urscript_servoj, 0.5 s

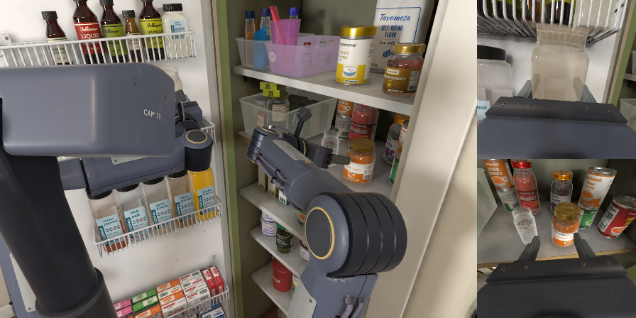R joints -48 13 -26 90 -82 77 -98, 520 -303 1295, 55 -75 -37, -77 -62 13, 68. L joints -35 20 12 88 56 -87 94, 530 132 1445, 78 56 29, 58 -81 0, 69. Torso joints 522. Camera -168 -178 1648, 87 16 -47, 15 -99 -4
servoj([-0.8340, 0.2306, -0.4537, 1.5793, -1.4294, 1.3451, -1.7103]) # right
rq_move(98) # right
servoj([-0.6175, 0.3508, 0.2064, 1.5343, 0.9694, -1.5113, 1.6348]) # left
rq_move(94) # left
set_torso([0.522])

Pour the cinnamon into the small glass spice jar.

servoj([-0.5928, 0.3520, 0.2463, 1.3967, 1.1926, -1.4542, 1.4811]) # left
rq_move(116) # left
